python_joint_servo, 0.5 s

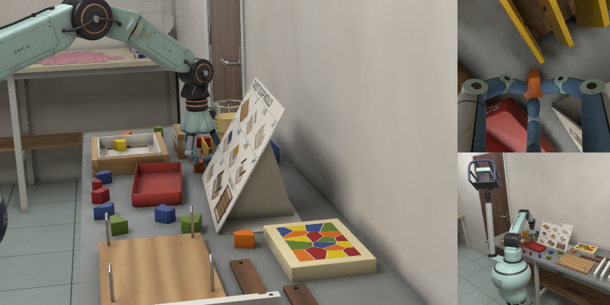R joints -23 60 60 -2 55 91, 593 259 26, 0 0 -100, 40 -91 0, 21, tips 0 -18 132, 16 9 132, -16 9 132. Torso joints 308. Base. Camera 241 -1685 586, 21 94 -26, 97 -23 -3
arm.servo_j([-0.403, 1.040, 1.052, -0.043, 0.968, 1.580])
arm.gripper.move(0.021)
arm.move_thumb(0.000, -0.018, 0.132)
arm.move_index(0.016, 0.009, 0.132)
arm.move_middle(-0.016, 0.009, 0.132)
torso.move(0.308)
base.move(0.000, 0.000, 0.000)

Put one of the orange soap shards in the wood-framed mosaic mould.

arm.servo_j([-0.403, 1.029, 1.055, -0.043, 0.975, 1.580])
arm.gripper.move(0.006)
arm.move_thumb(0.000, -0.015, 0.130)
arm.move_index(0.012, 0.006, 0.129)
arm.move_middle(-0.012, 0.007, 0.130)
